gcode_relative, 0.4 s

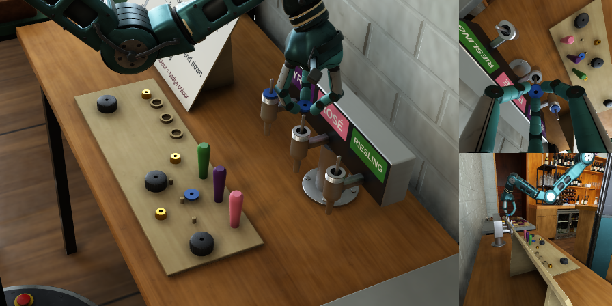R 555 225 231, 0 0 -100, -96 28 0, 22, tips 0 -18 151, 17 10 151, -17 10 151. Base. Camera 709 -799 1010, -20 72 -66, 95 30 4

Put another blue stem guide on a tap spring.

G91 G1 X0.8 Y0.1 Z-13.7 A0.0 B0.0 C0.0 S6.8
